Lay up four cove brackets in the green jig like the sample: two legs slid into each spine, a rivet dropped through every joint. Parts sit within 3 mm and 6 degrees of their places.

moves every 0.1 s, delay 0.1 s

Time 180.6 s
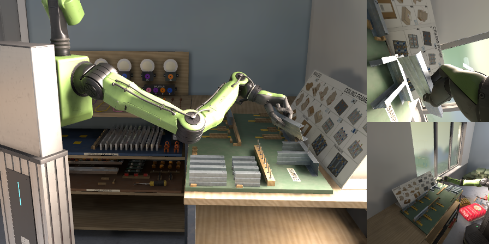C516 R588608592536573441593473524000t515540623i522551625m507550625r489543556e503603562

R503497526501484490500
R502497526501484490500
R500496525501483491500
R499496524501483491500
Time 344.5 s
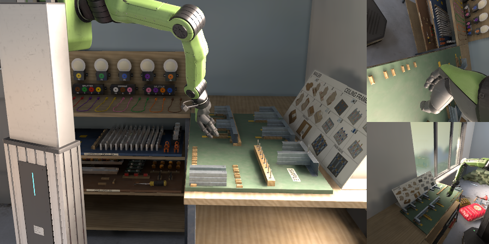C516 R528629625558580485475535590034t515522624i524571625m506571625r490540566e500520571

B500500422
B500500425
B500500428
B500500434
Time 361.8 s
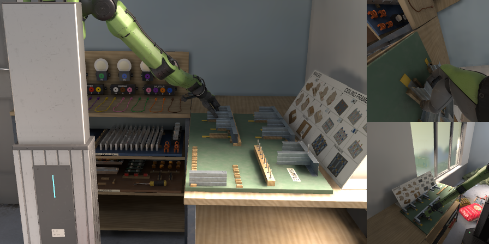C516 R542640736557579480523508597033t515523624i524572625m506571625r490540565e477568664

R500497501
R500493501
R500489500500501499500
R500483500500500498500
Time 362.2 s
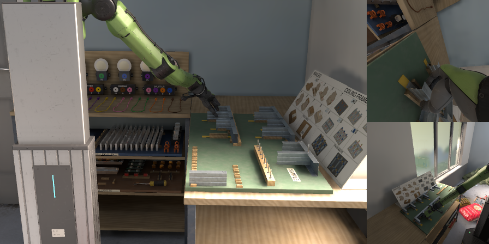C516 R542638736558579480523508597033t515523624i524571625m506571625r490540566e477568664

R502478498500500497500
R513479486501498494500
R525483473502495491500
R531486465503491490500
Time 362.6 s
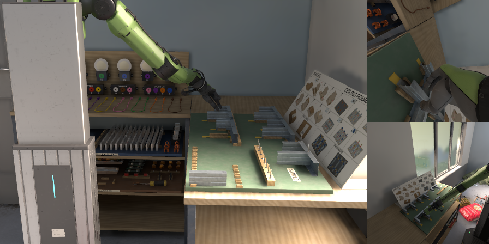C516 R544630734562576480523506597033t515523624i524571625m506571625r490540566e481567657

R531486465502489491500
R523485468501486492500
R514485473500484494500
R505487478498483497500
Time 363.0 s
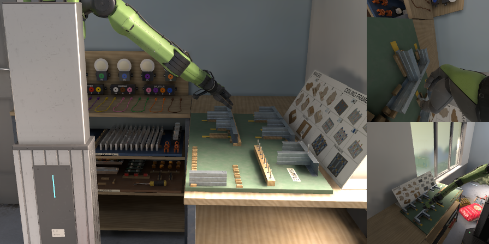C516 R557623720574567494507502600033t515523624i524571625m506571625r490540566e493559638

R497490482497482499500
R490494484496482501500
R485497486495483503500
R480499487494484505500
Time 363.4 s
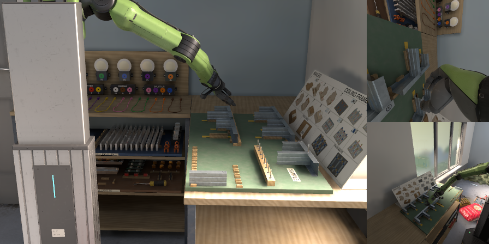C516 R556619712575566511480506598033t515523624i524571625m506571625r490540566e501544628

R476502486493485506500
R474505485492485507500
R472506485491486508500
R471507483491487509500
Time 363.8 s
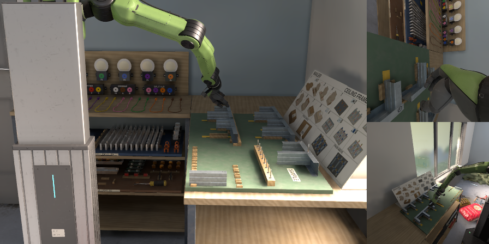C516 R546620707565573521457512590033t515523624i524571625m506571625r490540566e506532626

R469508482490487509500
R468509480490488509500
R468509479489489510500
R469509477489490510500
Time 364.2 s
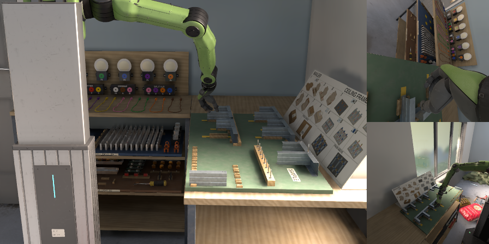C516 R534624701552583522441517579033t515523624i524571625m506571625r490540566e509522629

R471508477489492510500
R475506480491494508500
R481504485493495506500
R490502492496497504500
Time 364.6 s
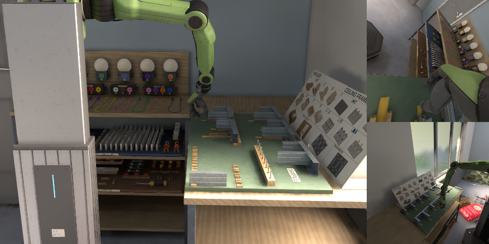C516 R519628690536592514427518566033t515523624i524571625m506571625r490540566e510516634

hold
hold
hold
hold
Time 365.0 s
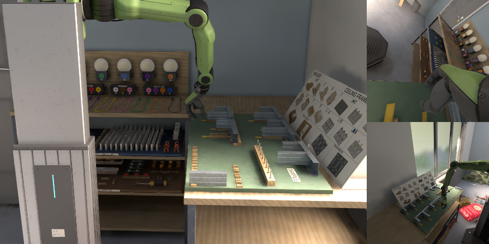C516 R516629688532594511425518564033t515523624i524571625m506571625r490540566e510515636

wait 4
B500500498
B500500491
B500500481
B500500470
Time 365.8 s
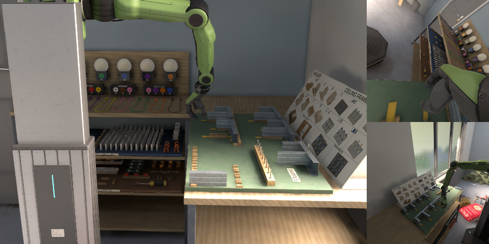C516 R517629687532594511426518564033t515523624i524571625m506571625r490540566e510515635

R501500498 B500500461
B500500452
B500500444
R500500499 B500500437
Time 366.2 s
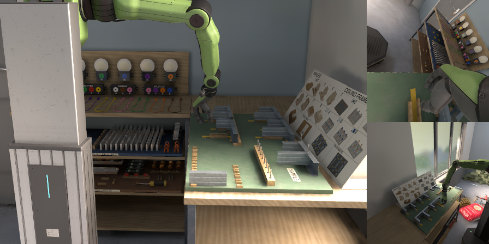C516 R524629671533594507433518572033t515523624i524571625m506571625r490540566e511515621

B500500431
B500500427
B500500423
B500500420
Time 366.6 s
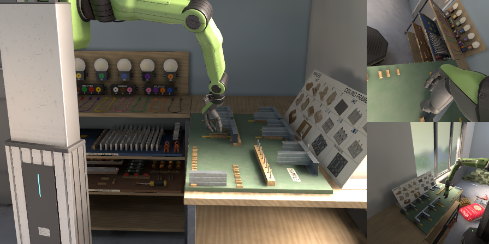C516 R532629637534594499452518586033t515523624i524571625m506571625r490540566e509515594

B500500419
R499500500 B500500419
B500500421
B500500423
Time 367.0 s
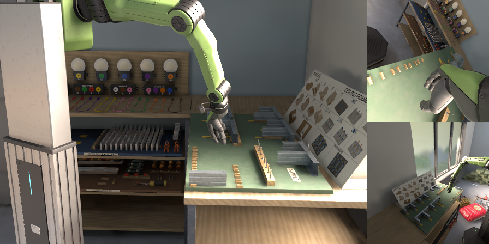C516 R533629600533594491474518595033t515523624i524571625m506571625r490540566e500515565

B500500427
B500500433
B500500440
B500500447
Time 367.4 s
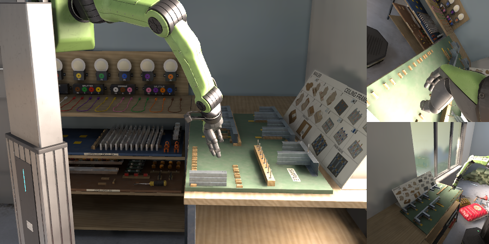C516 R526629572531594485492518598033t515523624i524571625m506571625r490540566e485515540

R500499501 B500500455
B500500464
B500500474
R500500502 B500500484
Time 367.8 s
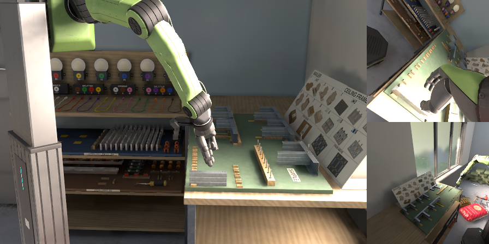C516 R518629551528594481507518598033t515523624i524571625m506571625r490540566e473515527

R501499502
hold
hold
hold
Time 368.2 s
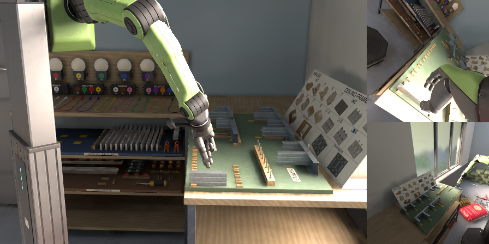C516 R517629549528594480509518598033t515523624i524571625m506571625r490540566e471515524

R499500500
hold
hold
hold
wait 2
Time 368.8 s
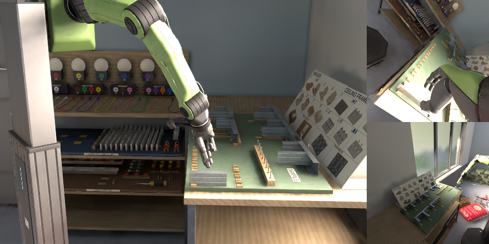C516 R517629549528594480509518598033t515523624i524571625m506571625r490540566e471515524

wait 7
R495503498499500500500
R491506496497501499500
R492509497495501494500
R495509499495501489500
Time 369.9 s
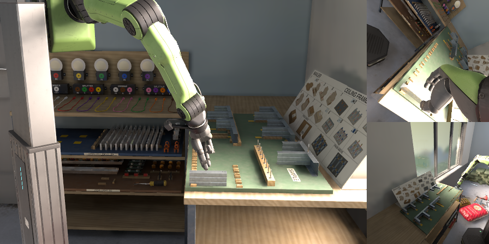C516 R515630548528594478509520598033t515523624i524571625m506571625r490540566e470516524

R497509500497501488500
R498510500499500488500
R498512500501500489500
R498513500502500491500
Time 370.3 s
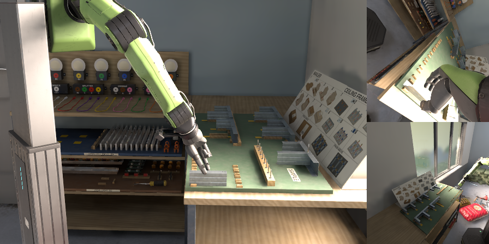C516 R514635548544586473515522596033t515523624i524571625m506571625r490540566e459524519

R499511501501500493500
R500508501500500495500
R500504501
hold
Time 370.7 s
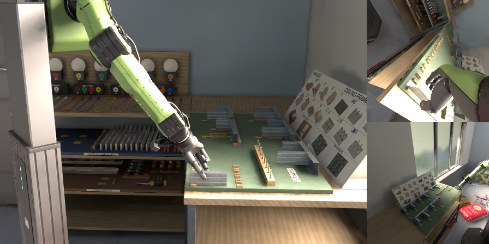C516 R514639548552581474517520597033t515523624i524571625m506571625r490540566e448535518

R500501500500500500500
hold
hold
R500500499t500503500i500496500m500496500
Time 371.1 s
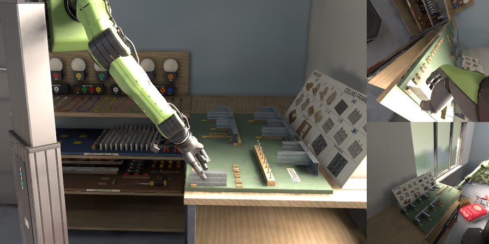C516 R514639548553581474517520597033t515523624i524571625m506571625r490540566e448535518

R500501499500500500500t500504500i500495500
R500501498i500495500m500495500
R500501498t500503500i500495500m500495500
R499501498t500503500i500495500m500495500
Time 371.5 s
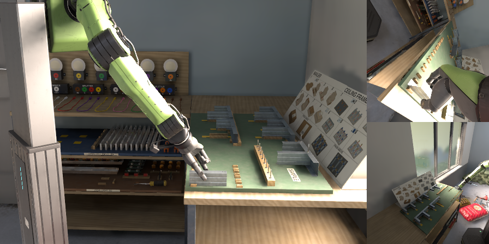C516 R514639547553581475517519597025t515526624i524566625m506567625r490540566e447536518

R499501499t500503500i500495500m500495500
R500501499t500503500i500495500m500495500
R500501499t500503500i500495500m500495500
R500501499500500500500t499504500i500494500m500495500
